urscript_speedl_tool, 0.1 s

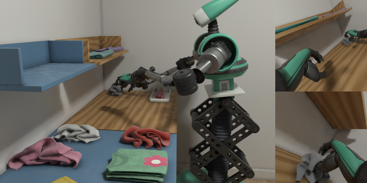R -152 428 2013, -72 57 39, -49 -82 29, 30, tips 15 24 124, 24 69 126, 6 69 125, -10 40 66, -21 39 60. L -69 345 1536, -21 86 47, 71 46 -53, 35, tips 15 -22 124, 23 -72 126, 6 -72 125, -9 -40 66, -22 -39 60. Base. Camera 511, 0 23 97, 100 0 0

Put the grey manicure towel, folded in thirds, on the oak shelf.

speedl(in_tool([0.015, 0.004, -0.010, 0.00, -0.21, 0.15]), a=5) # right
rq_move(175) # right
set_thumb([0.000, 0.000, 0.000]) # right
set_index([0.000, 0.000, 0.000]) # right
set_middle([0.000, 0.000, 0.000]) # right
set_ring([0.000, 0.000, 0.000]) # right
set_little([0.000, 0.000, 0.000]) # right
speedl(in_tool([0.000, 0.000, 0.000, 0.00, 0.00, 0.00]), a=5) # left
rq_move(160) # left
set_thumb([0.000, 0.000, 0.000]) # left
set_index([0.000, 0.000, 0.000]) # left
set_middle([0.000, 0.000, 0.000]) # left
set_ring([0.000, 0.000, 0.000]) # left
set_little([0.000, 0.000, 0.000]) # left
set_base([0.000, 0.000, 0.00])
